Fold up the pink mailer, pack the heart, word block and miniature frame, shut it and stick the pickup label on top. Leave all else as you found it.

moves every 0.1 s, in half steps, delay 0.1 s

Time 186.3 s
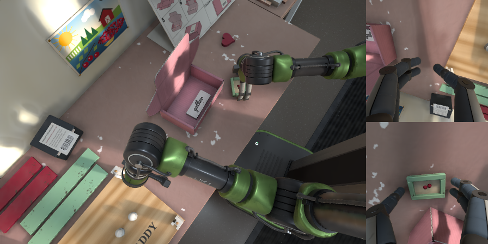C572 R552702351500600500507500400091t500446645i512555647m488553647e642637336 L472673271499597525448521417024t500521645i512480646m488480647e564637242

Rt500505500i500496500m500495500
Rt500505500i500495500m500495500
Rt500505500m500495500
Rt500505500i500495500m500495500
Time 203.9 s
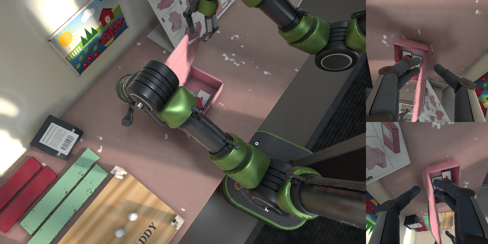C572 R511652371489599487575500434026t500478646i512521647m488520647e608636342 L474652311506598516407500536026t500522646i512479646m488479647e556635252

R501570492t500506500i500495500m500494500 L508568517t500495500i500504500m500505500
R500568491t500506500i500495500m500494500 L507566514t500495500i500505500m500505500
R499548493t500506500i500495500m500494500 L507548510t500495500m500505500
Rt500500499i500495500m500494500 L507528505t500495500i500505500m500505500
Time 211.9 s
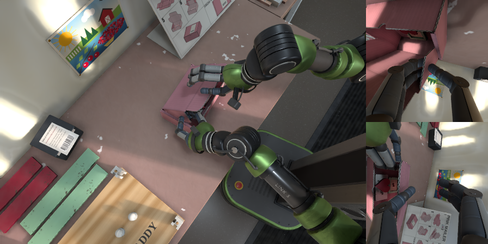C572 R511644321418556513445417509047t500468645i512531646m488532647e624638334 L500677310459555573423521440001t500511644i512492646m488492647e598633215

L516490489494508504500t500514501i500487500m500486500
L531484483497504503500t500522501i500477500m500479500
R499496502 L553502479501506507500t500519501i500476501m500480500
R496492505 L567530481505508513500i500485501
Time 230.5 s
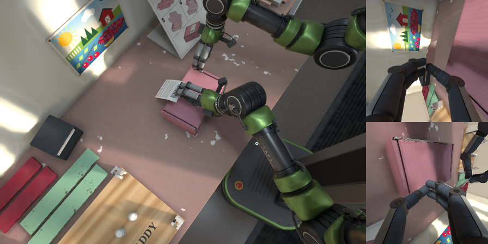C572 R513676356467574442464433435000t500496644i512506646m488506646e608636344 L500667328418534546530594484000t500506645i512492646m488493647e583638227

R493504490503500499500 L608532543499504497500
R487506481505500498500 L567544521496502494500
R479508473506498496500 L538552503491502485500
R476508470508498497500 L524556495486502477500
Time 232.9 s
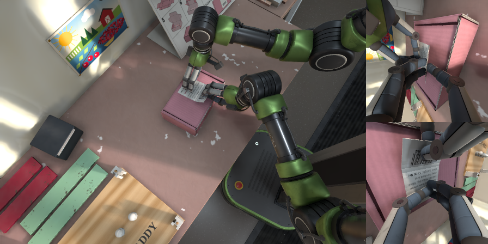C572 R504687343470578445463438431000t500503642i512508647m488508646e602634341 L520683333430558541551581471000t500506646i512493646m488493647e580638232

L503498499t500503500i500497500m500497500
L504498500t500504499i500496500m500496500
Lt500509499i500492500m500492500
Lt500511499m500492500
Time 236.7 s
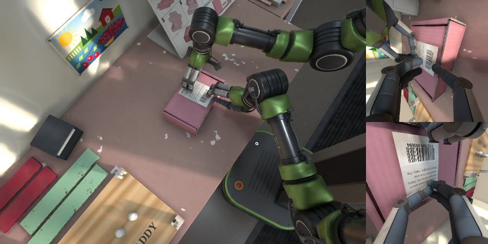C572 R504687342470578445463438431000t500504642i512509647m488509647e602634341 L525681329433563539555578469018t500518646i512483646m488483647e580638230

R501470498497500501500 L556548468
R476468490481500509500t500498500m500494498 L537572481
R453480482463498519500t500501499i500495498 L516582494501500503500
R455508483465500520500i500495498m500494498 L498566504
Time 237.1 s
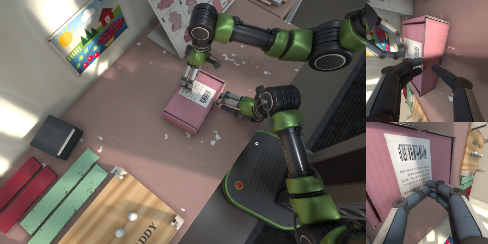C572 R502684341469575441465434434000t500500643i512507646m488507646e601634341 L532689325430559540551581471018t500518646i512483646m488483647e580637221

R474528489t500503499i500494498 L490542509
R508530486m500494498 L490518509
R533520480t500504498 L496508505
R552512471t500498500i500499499m500499499
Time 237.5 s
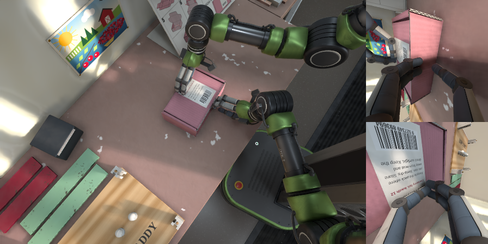C572 R497686339464565433470424443000t500500643i512506646m488506646e599633343 L530695326430559541551581471017t500518646i512484646m488484646e580637222

R560512467t500497501i500499499m500499499 Li500499501
R563510466
R563510466t500498501i500498499m500498499
R563510466 Lm500498501
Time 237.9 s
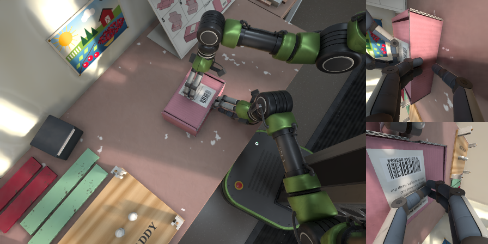C572 R505686334464565433470424442000t500499643i512507646m488507646e607636340 L530695326430559541551581471017t500518646i512484646m488484646e580637223

R561510466
R563508466
R560502467 L506500501
R545470476 L521496492i500498501
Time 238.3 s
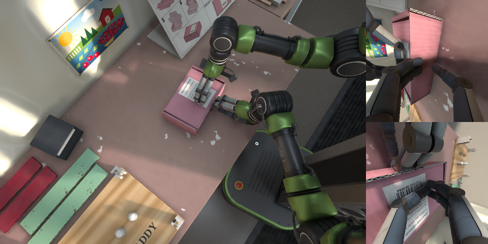C572 R514687329464565433470424442000t500499644i512507646m488507646e617637338 L530696326430559541551581471017t500518646i512484646m488484647e581637223

R526440485 L536492483m500498500
R511438494 L537492481i500499500m500499500
Li500501500m500500499
Lm500501500
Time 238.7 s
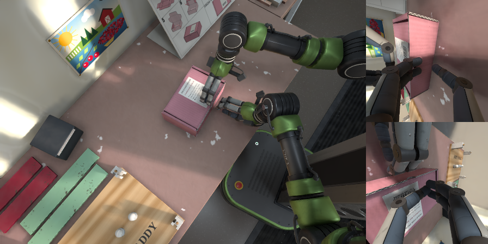C572 R518679326463565433470424443000t500499644i512507646m488507646e622638337 L535694323430559541551581471019t500518646i512482647m488482647e580637220

hold
hold
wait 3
L506502501
hold
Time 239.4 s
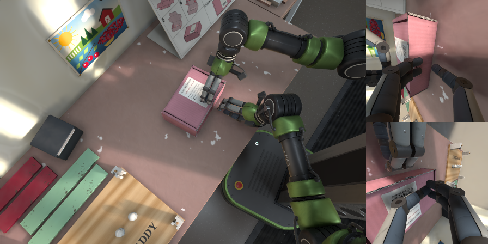C572 R519678326464564433470423443000t500499644i512507646m488507646e622638337 L535694323430559541551581471018t500518646i512483647m488483647e580636219

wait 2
R512464512 L516476474498500499500t500503500i500496500m500497500
R523432528504500502500t500493501i500504500m500504500 L522450444t500511500i500489500m500489500
R541422555507500505500t500481502i500514501m500514501 L508430418497500497500
R558434576510500507500t500479502i500520501m500520501 L483426405498500495500
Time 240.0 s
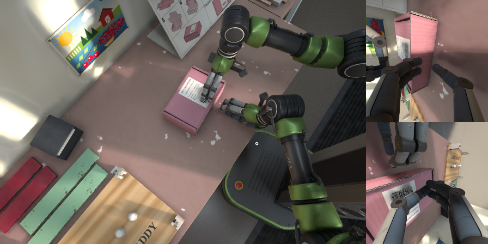C572 R519673328463564433470424443000t500498644i512507646m488507646e622638337 L537691320430559540551581470024t500521646i512480647m488480647e580636215

R570450594510502507500t500478501i500518500m500518500 L461424400496500494500
R575458603512502507500 L451424398496500494500
R576464605512502507500 L449424397495498496500
R573468602512502507500m500502500 L451428402497498497500
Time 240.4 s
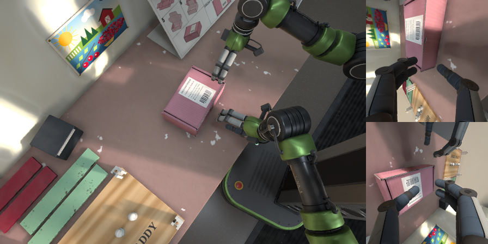C572 R529663342460567437472426439035t500474646i512526647m488526647e627638336 L532678304433562540554578469039t500529646i512473647m488472647e588631203

R554478572508500506500 L468450429
R532488540 L485474460
L497492488
hold
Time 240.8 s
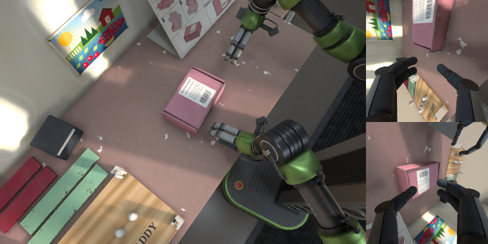C572 R538659355458568441475428435040t500471646i512528646m488528646e631638334 L525669291434564539556577468040t500529646i512472647m488472647e601627200

hold
hold
hold
hold
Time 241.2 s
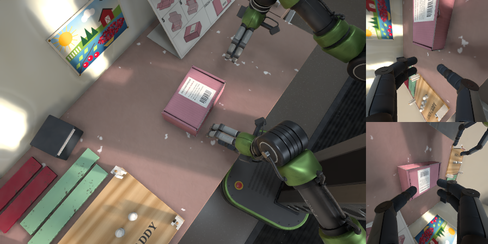C572 R538659355458569441475428435040t500471646i512528646m488528646e631638334 L524669290434564539556577468040t500529646i512472647m488472647e601627200

hold
hold
hold
hold
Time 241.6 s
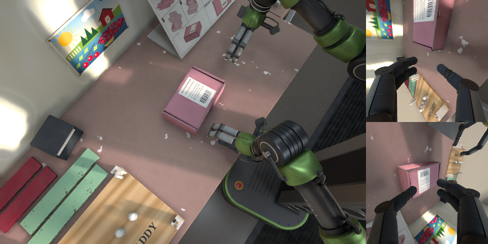C572 R538659355458569441475428435040t500471646i512528646m488528646e631638334 L524669290434564538556577468040t500529646i512472647m488472647e601627200

hold
hold
hold
hold
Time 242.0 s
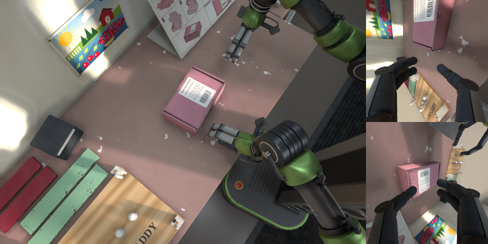C572 R538659355458569441475428435040t500471646i512528646m488528646e631638334 L524669290434564538556577468040t500529646i512472647m488472647e601627200

done
